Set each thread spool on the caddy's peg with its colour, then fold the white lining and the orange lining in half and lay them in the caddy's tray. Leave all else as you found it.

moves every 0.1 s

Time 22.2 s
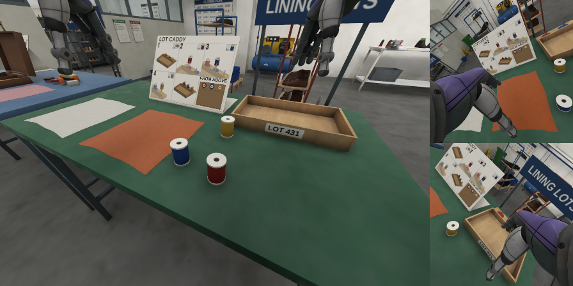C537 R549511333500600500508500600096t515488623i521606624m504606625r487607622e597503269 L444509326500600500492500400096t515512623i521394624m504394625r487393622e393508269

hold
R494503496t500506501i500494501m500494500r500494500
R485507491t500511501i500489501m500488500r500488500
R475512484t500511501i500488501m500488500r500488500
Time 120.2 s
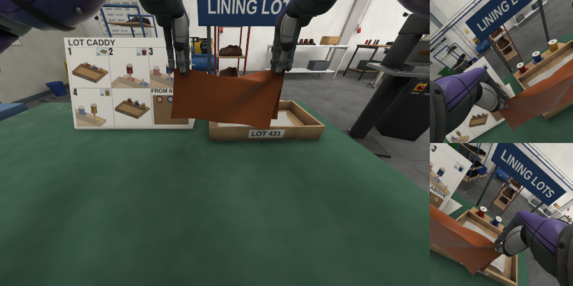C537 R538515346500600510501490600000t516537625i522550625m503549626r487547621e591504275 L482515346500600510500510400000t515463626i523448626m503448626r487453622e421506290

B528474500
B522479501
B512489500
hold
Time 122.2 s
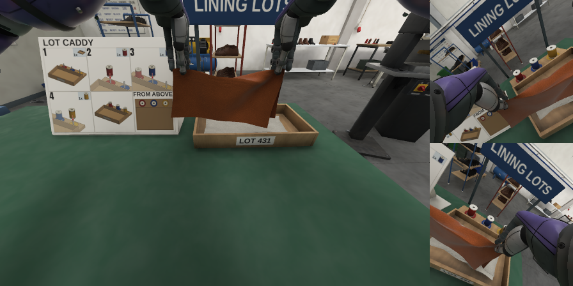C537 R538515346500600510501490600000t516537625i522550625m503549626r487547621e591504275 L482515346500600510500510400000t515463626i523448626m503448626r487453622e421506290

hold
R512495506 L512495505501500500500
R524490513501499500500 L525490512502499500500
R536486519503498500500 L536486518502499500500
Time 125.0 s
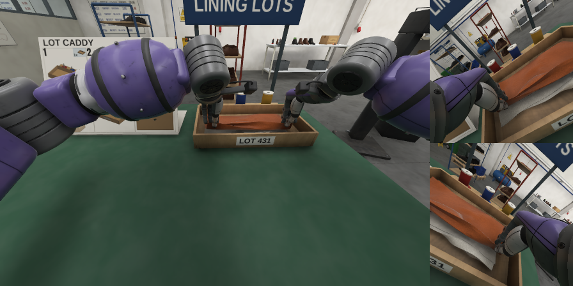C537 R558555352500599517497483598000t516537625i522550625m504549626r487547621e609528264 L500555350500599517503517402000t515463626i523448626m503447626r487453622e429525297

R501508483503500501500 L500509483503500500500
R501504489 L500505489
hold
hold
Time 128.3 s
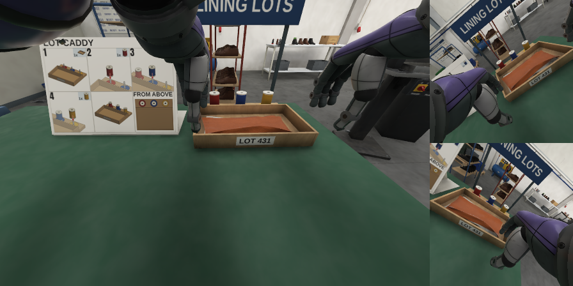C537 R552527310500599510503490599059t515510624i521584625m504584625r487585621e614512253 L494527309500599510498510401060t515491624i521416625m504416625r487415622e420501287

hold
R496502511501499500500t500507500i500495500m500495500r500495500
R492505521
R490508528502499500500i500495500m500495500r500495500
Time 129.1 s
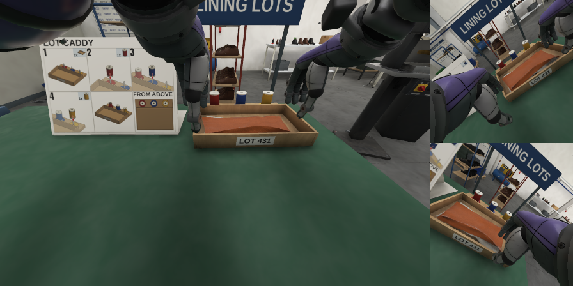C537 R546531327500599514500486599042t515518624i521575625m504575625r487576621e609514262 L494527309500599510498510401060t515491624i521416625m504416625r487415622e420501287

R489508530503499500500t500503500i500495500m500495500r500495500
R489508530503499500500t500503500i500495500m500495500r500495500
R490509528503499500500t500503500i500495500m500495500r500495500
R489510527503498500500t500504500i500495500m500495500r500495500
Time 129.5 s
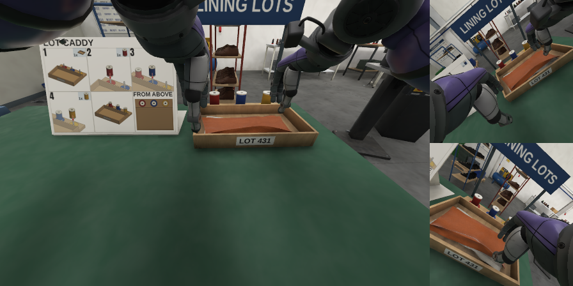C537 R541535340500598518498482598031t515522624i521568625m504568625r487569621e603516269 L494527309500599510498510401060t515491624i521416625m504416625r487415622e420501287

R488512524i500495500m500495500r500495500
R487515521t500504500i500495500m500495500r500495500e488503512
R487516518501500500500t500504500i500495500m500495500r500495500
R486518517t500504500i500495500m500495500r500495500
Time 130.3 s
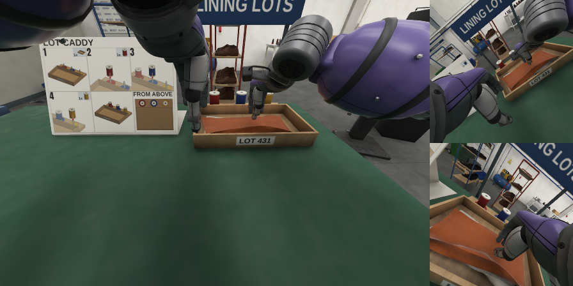C537 R531548354500598519497481598012t515530624i521557626m504557626r487558622e593521278 L494526309500599510498510401060t515491624i521416625m504416625r487415622e420501287

R495517504t500504500i500494500m500494500r500495500
R499516500t500505500i500495500r500495500
R500515497t500505500
R501512493t499505500
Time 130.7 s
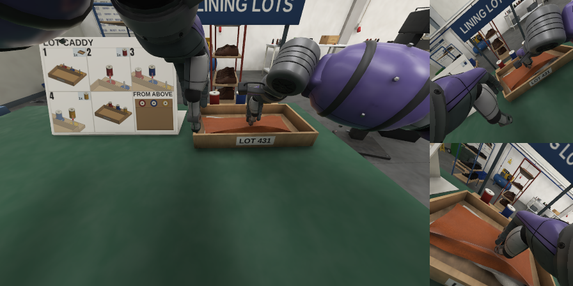C537 R530555354500598520497480598000t516536624i521551626m504551626r487552622e593525279 L494526309500599510498510401060t515491624i521416625m504416625r487415622e420501287

R500509489t499505500m500499500
R500506487t500505500i500497499m500497500r500497500
R500505487t500505500i500496499m500495500r500495500
R501505487t500506500
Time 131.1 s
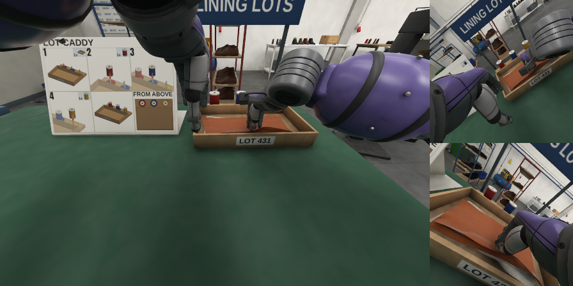C537 R530557350500598520497480598000t515539625i521550626m504549626r487549622e596526277 L494526309500599510498510401060t515491624i521416625m504416625r487415622e420501287

R500504488t500507500
R500503493m500499499
R500501497t501507497i499496498m500498498
R500500500500500500500t502515495i499492497m501496498
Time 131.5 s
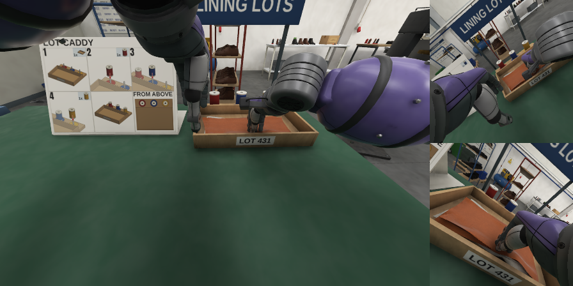C537 R530559346500598520497480598000t514541626i521549625m503548626r487546622e597527276 L494526309500599510498510401060t515491624i521416625m504416625r487415622e420501287

R500500500t502521492i498488495m501494497
Rt503522492i499488495m501494497
R500493500t503522492
R500483500
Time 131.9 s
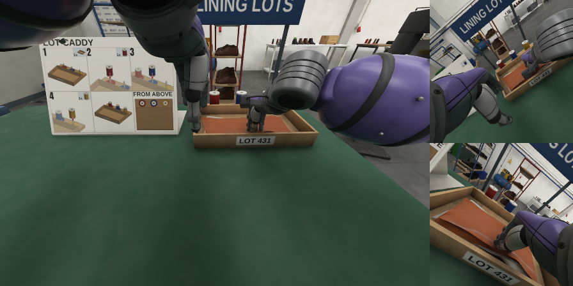C537 R530557346500598520497480598000t514545625i525546624m504548626r487546622e597526276 L494526309500599510498510401060t515491624i521416625m504416625r487415622e420501287

R500476499i495490496
R501474498t502517493
R504476494t502510496i496496498m500499498r500505501
R507476489499500500500t503490501i500511502m500512501r499514502
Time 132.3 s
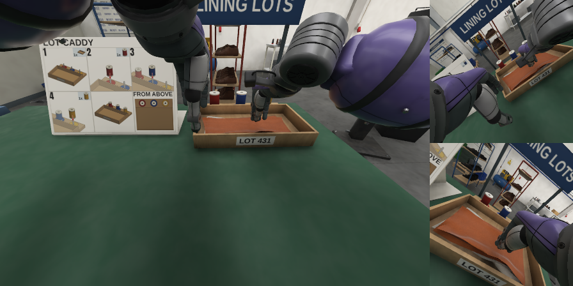C537 R530548345500598520497480598000t512546624i521548625m503549626r487547622e597522276 L494526309500599510498510401060t515491624i521416625m504416625r487415622e420501287

R512479480498501500500t503477502i502527502m499522500r498528501
R517480473498502500500t503474501i501531502m500526500r500527500
R520481468497502500500t501475500i499523500m501517499r501519499
R521481466497502500500i498512498m501512499r502509498e520489478
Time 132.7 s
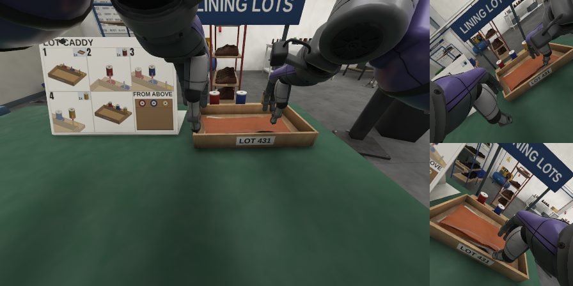C537 R538538333500599517499483599041t515519625i522577627m504575626r487577623e603518270 L494526309500599510498510401060t515491624i521416625m504416625r487415622e420501287

R521483466497501500500t500492499r501504499e518489476
R522482465497501500500
R521483465496502500500
R520480466497502500500 L500499500
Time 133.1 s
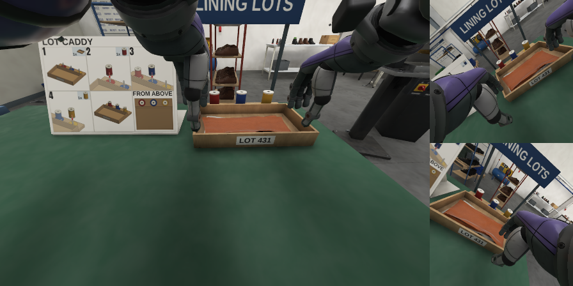C537 R546531320500599514501486599050t515515624i521580626m504580626r488580622e610514260 L494526309500599510498510401060t515491624i521416625m504416625r487415622e420501287

R518484471497501500500
R515488476497501500500
R509493486
hold
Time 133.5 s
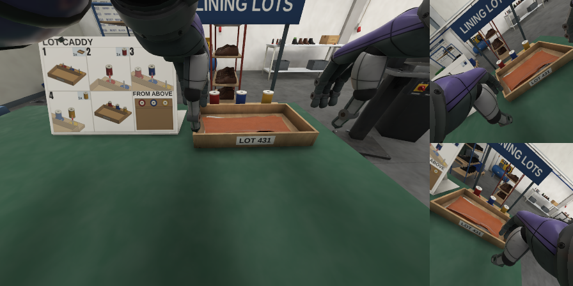C537 R552526310500599511503489599050t515514624i521580626m504580626r488580622e614513253 L494526309500599510498510401060t515491624i521416625m504416625r487415622e420501287

hold
R500500500
R500500500
hold
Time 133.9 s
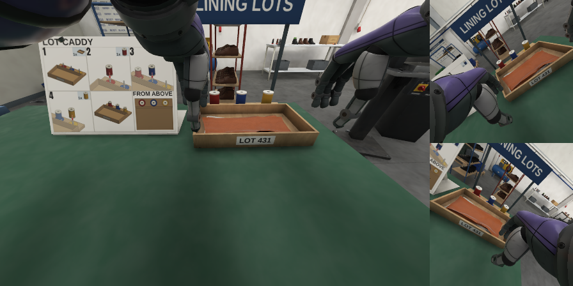C537 R552526310500599510503490599050t515514624i521580626m504580626r488580622e614512253 L494526309500599510498510401060t515491624i521416625m504416625r487415622e420501287

hold
hold
hold
hold
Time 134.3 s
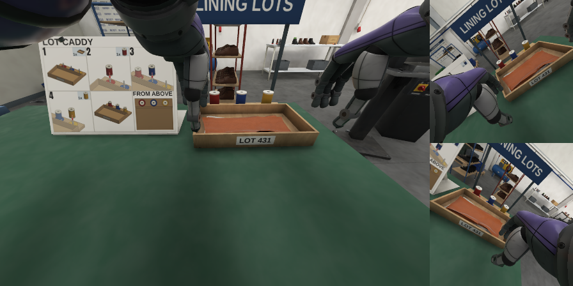C537 R552526310500599510503490599050t515514624i521580626m504580626r488580622e614512253 L494526309500599510498510401060t515491624i521416625m504416625r487415622e420501287

done
